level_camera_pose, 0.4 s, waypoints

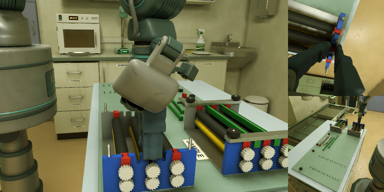R 16 196 341, 1 100 -3, 19 -3 -98, 16. Base. Camera 296, 0 28 96, 100 -1 0
R504549335501600497519497402016 B500500500

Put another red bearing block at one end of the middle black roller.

R504551335501600496519496402009 B501499500
